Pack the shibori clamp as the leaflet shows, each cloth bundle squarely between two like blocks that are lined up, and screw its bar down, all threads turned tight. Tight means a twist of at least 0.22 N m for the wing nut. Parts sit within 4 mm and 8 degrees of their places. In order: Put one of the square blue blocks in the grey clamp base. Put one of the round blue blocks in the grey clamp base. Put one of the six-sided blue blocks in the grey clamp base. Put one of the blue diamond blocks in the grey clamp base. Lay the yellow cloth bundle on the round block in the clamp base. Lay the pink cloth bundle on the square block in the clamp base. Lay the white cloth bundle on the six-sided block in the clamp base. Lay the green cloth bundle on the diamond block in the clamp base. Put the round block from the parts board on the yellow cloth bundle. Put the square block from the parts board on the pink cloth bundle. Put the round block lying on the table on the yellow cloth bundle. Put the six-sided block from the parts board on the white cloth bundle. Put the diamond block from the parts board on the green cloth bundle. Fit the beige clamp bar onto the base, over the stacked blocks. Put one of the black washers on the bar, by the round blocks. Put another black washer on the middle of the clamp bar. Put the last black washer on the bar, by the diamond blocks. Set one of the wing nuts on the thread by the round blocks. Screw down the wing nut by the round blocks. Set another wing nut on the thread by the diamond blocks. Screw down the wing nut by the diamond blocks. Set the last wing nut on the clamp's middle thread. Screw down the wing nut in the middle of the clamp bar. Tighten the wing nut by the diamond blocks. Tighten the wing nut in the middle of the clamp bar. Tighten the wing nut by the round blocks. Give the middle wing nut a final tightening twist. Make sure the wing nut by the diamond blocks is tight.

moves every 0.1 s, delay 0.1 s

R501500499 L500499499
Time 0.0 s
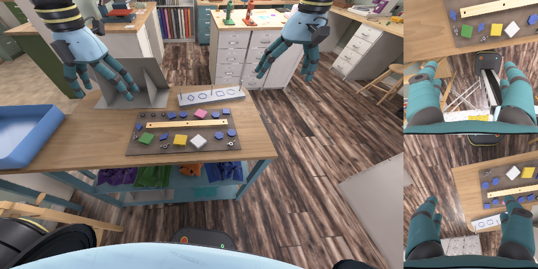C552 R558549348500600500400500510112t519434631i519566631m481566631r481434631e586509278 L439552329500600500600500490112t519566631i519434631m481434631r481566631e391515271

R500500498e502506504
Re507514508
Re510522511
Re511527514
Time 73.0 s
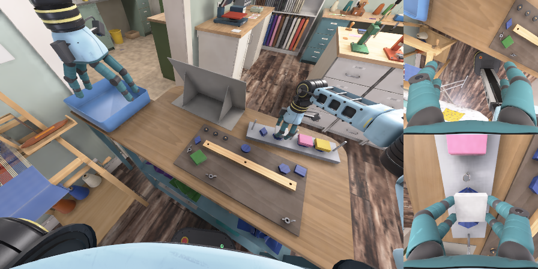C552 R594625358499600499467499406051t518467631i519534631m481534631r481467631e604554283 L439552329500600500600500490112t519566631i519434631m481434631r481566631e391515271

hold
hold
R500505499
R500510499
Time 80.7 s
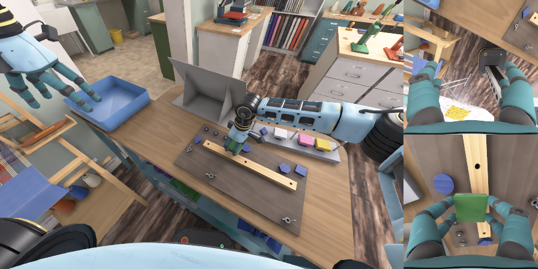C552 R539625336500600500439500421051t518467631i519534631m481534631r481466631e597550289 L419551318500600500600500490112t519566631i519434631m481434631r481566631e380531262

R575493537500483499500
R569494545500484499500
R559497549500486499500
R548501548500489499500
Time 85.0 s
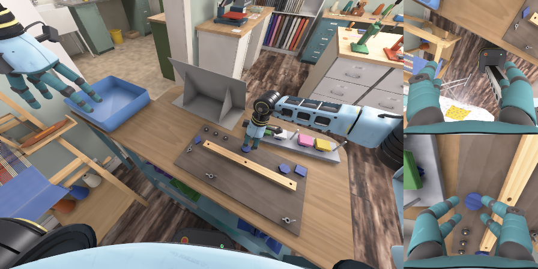C552 R553628342500600501466501406039t518472631i519527631m481527630r481473630e601552285 L419552318500600500600500490112t519566631i519434631m481434631r481566631e380531262

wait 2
R501500499
hold
R501500499500501500500
R501500499
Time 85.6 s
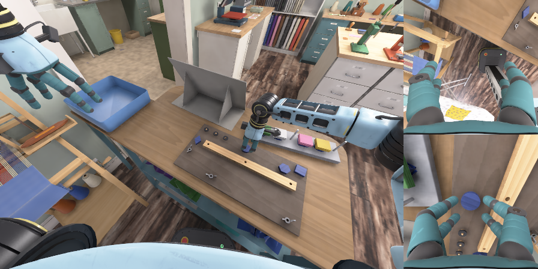C552 R552629341500600500466500406042t518471631i519529631m481529631r481471631e601552286 L419552318500600500600500490112t519566631i519434631m481434631r481566631e380531262

hold
R501500499
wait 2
R501507499
R501513499
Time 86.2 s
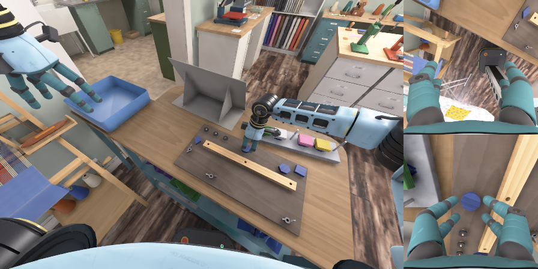C552 R552629341500600500465500406042t518471631i519529631m481529631r481471631e601552286 L419552318500600500600500490112t519566631i519434631m481434631r481566631e380531262

R500518499
R500517499t500505500i500495500m500495500r500505500
R500514499t500502500i500497500m500497500r500503500
R501509499t500508498i500487497m500488497r500512497
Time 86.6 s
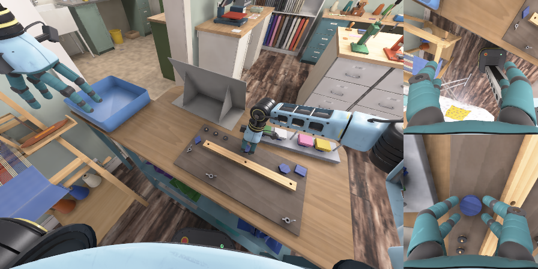C552 R552634341500600500465500406040t518472631i519528631m481528631r481472631e600554286 L419552318500600500600500490112t519566631i519434631m481434631r481566631e380531262

Rt500504500i500495500m500496500r500504500
Rt500504501i500496501m500496501r500504501
Rt500500501i500498500m500499500r500502500
Rt500507498i500486496m500486496r500514496
Rt500515494i500476490m500476490r500524490
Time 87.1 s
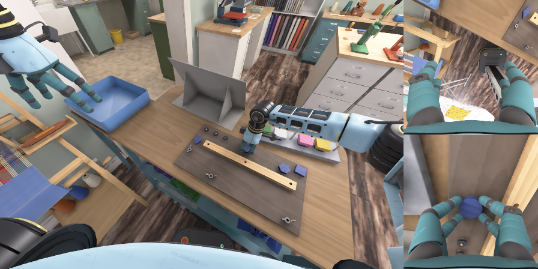C552 R552636341500600500465500406028t518477631i519522631m481522631r481478631e600556286 L419552318500600500600500490112t519566631i519434631m481434631r481566631e380531262

R500500499t500517493i500473488m500474489r500527488
Ri500475488
Rt500514495m500477490
R499499499
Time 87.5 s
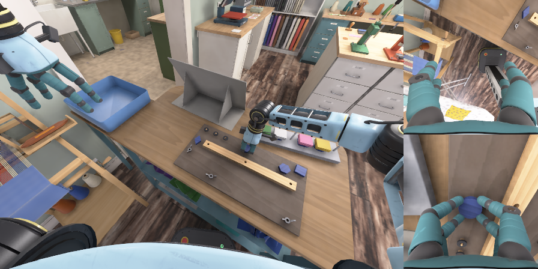C552 R552636341500600500465500406022t519480629i519519630m481518630r481480630e600556286 L419552318500600500600500490112t519566631i519434631m481434631r481566631e380531262

hold
hold
hold
R503489498
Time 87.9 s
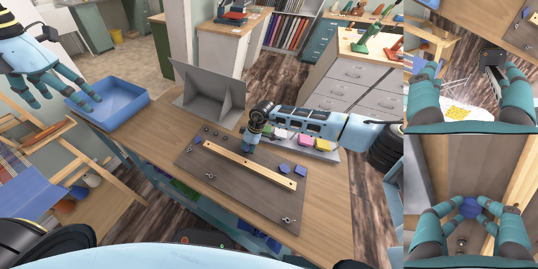C552 R552636341500600500465500406022t520481629i519519630m481517630r481480630e599556286 L419552318500600500600500490112t519566631i519434631m481434631r481566631e380531262

R508479498
R522472499
R538472499
R556474500
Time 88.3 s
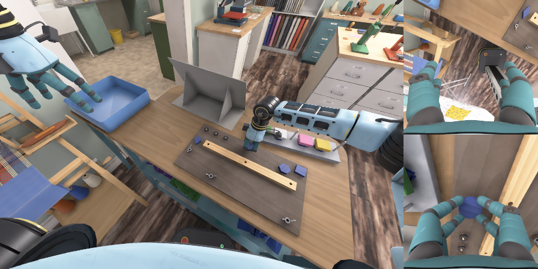C552 R555630341500600500465500406022t520481629i519519630m481517629r481480630e602553285 L419552318500600500600500490112t519566631i519434631m481434631r481566631e380531262

R568474500
R575474499m501480491r501526488e527489471
R578474499e524490473
R578475499e520489474
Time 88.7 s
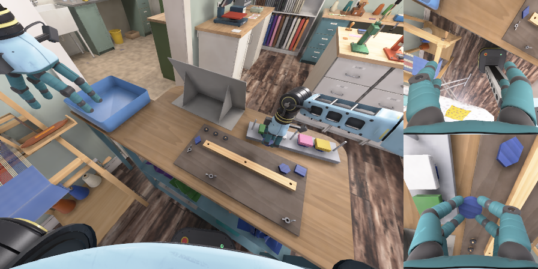C552 R576622341500600500465500406022t520481629i519519630m481516629r481480630e611550277 L419552318500600500600500490112t519566631i519434631m481434631r481566631e379531262

R579475499e517494477
R579477499e513496481
R580481499e509497486
R579493499
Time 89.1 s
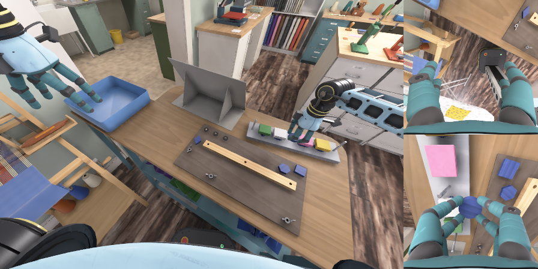C552 R601615342499600500465500406022t520481629i519519630m481517630r481480630e617548268 L419552318500600500600500490112t519566631i519434631m481434631r481566631e379531262

R577506499
R571515499t498513495i501476488m501479490r501526487
R563518499i501476489m501479490r501526488
R551516499i501476489m501478490r501526488
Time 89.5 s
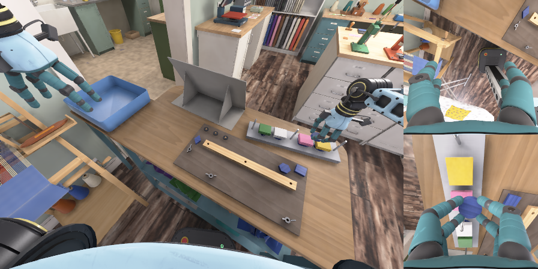C552 R625615342498600500465500406022t519480629i519519630m481518630r481480630e618548266 L419551318500600500600500490112t519566631i519434631m481434631r481566631e379531262

R540513499i501476489m501478490r501526488
R525509499i501476489m501478490r501525489
Ri501476489m501478490r501525489
Ri501476489m501478490r501525489
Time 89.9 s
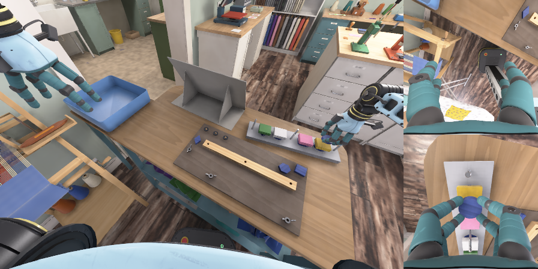C552 R637619342499600500465500406022t519480629i519519630m481518630r481480630e616551269 L419551318500600500600500490112t519566631i519434631m481434631r481566631e379531262

Ri501476489m501478490r501526488
R500499499500500499500i501476489m501478490r501526488
Ri501476488m501478489r501525488
R499502499i501476489m502478490r501525489
R499508499i502476489m502478490r502525489
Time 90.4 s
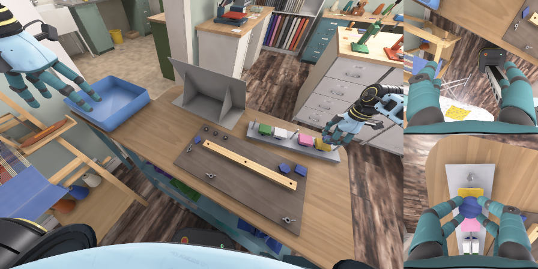C552 R638620342500600500465500406022t519480629i519519630m481518630r481480630e616551270 L419551318500600500600500490112t519566631i519434631m481434631r481566631e379531262

R499512499i502476489m502478490r502525488
R499513499i502476489m502478490r502526488
R500511499t499513496i502476489m502478490r502526488
R500508499i502476489m502478490r502525489
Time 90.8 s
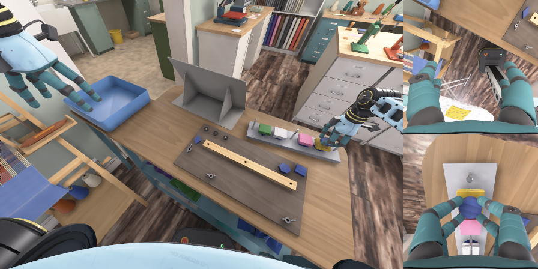C552 R638623342500600500465500406022t519480629i519519630m481518630r481480630e616553270 L419551318500600500600500490112t519566631i519434631m481434631r481566631e379531262

Rt500507498i501487495m501488496r501513495
R499502499t500500499i500501500m500501500r500501500
Rt500498500i500502500m500502500r500498500
Rt500497500i500503500m500503500r500497500
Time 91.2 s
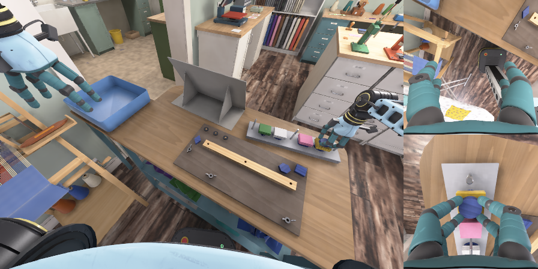C552 R638625342500600500465500406025t519479629i519520630m481520630r481479630e615554271 L419551318500600500600500490112t519566631i519434631m481434631r481566631e379531262

hold
hold
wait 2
R500489499
R499480498t500501500i500499500m500499500r500501500
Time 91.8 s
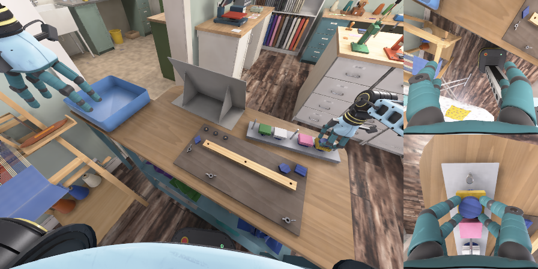C552 R638625342500600500465500406030t519476630i519523630m481522630r481476630e615554271 L419551318500600500600500490112t519566631i519434631m481434631r481566631e379531262

R494475494500501500500
R487478488500502500500
R477488480500504500500
R468498472500507500500t499494500i500507500m500507500r500494500
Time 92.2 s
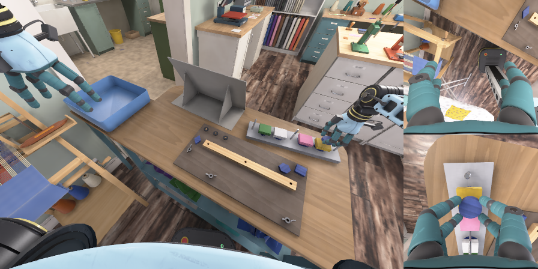C552 R636619341500600500465500406029t519477630i519522630m481522630r481477630e618551267 L419551318500600500600500490112t519566631i519434631m481434631r481566631e379531262

R460507466500509500500t499489501i500511500m500512500r500490500
R455512461499511501500i500511501m500512501r500490501
R452516459499512501500t500495501i500506501m500507501r500494501
R451517459499513501500
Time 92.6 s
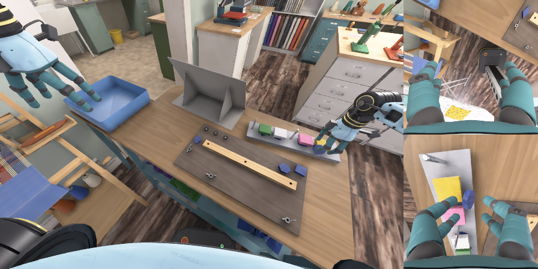C552 R626620332501600501457501410046t518468630i519531630m481530630r481469630e623550256 L419551318500600500600500490112t519566631i519434631m481434631r481566631e379531262

R454518461500512501500e508501475
R457516464500510502500
R464514469500508502500
R471512475499506502500
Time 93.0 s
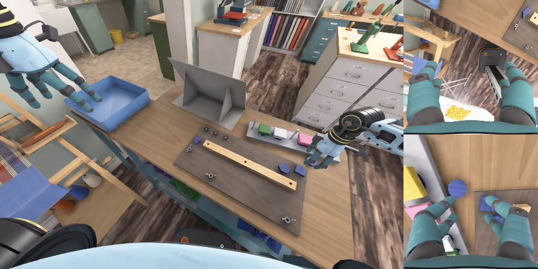C552 R611626320501600501445501416050t519467631i519533631m481533631r481467631e626551247 L419551318500600500600500490112t519566631i519434631m481434631r481566631e379531262

R481508484
hold
hold
R499500498
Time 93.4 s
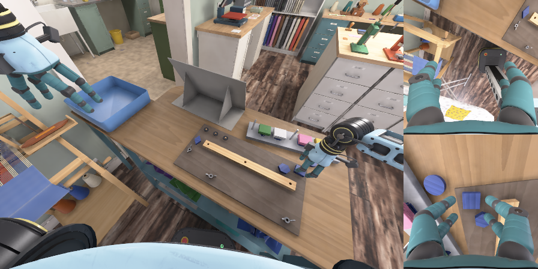C552 R604629314500600500441500419050t519467631i519533631m481533631r481467631e627552244 L419552318500600500600500490112t519566631i519434631m481434631r481566631e379531262

R500499498500500500500
hold
hold
R500507499
R501515499
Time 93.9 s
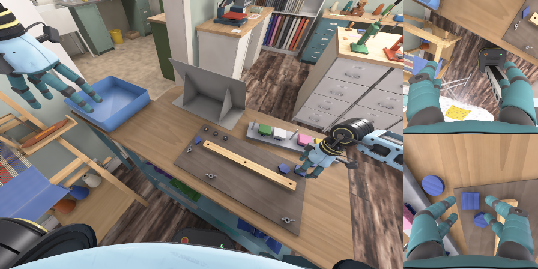C552 R604629314500600500441500419050t519467631i519533631m481533631r481467631e627552244 L419552318500600500600500490112t519566631i519434631m481434631r481566631e379531262

R501519499
R501518499t500505500i500495500m500495500r500505500
R501513499
R500509499t500505500i500495500m500495500r500505500
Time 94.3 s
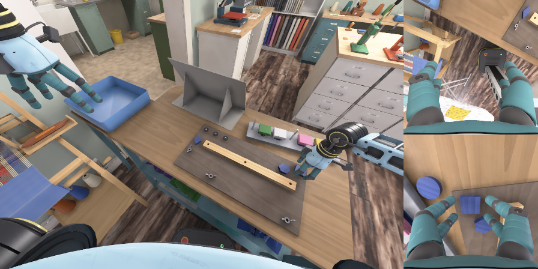C552 R604634314500600500441500419049t519468631i519532631m481533631r481467631e627553245 L419552318500600500600500490112t519566631i519434631m481434631r481566631e379531262

Rt500505500i500495500m500495500r500505500
Rt500502500i500496499m500496499r500504499
Rt500508498i500487497m500487497r500514497
Rt500515495i500476492m500477492r500523492
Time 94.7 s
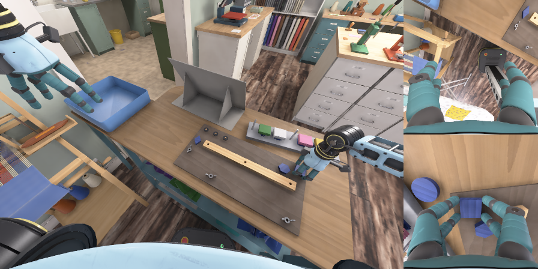C552 R604636314500600500441500419037t519473631i519527631m481527631r481473631e627553246 L419552318500600500600500490112t519566631i519434631m481434631r481566631e379531262

Rt500519494i500471489m500471489r500529489
Rm500473490r500527490
R500494501500499500500t500515495i500474490m500475491r500525491
R502483503t500514496i500476491m500477492r500523492
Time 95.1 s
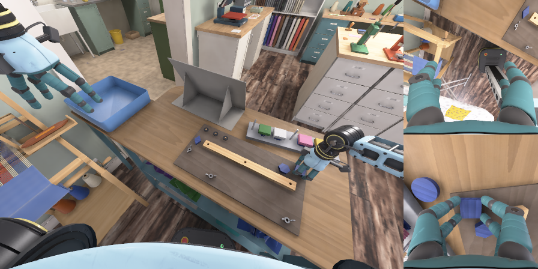C552 R604636314500600500441500419034t519475630i519525631m481525631r481475631e627553246 L419552318500600500600500490112t519566631i519434631m481434631r481566631e379531262

R507474514500497500500i500477492m500478492r500522492
R515471529500494500500t500513496
R522473544500490500500m500479493r500521493
R528476555500486500500i500478492
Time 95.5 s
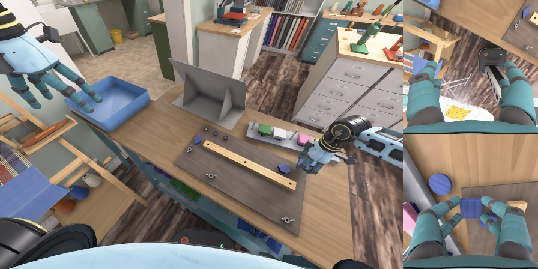C551 R607629319500600500444500417034t519475630i519525631m481525631r481475631e626552247 L419552318500600500600500490112t519566631i519434631m481434631r481566631e379531262

R530479560500485499500e481494550
R529482560501485499500e476496552
R526485554501486499500e473498550
R522488545501489499500e473500544
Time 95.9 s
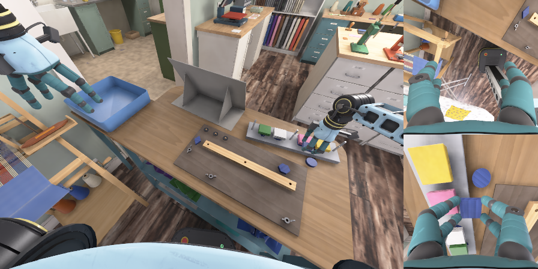C552 R616623338499600499458499409034t519475630i519525631m481525631r481475631e621551261 L419552318500600500600500490112t519566631i519434631m481434631r481566631e379531262

R516492532501493499500
R510495519
R505498508501498499500
hold
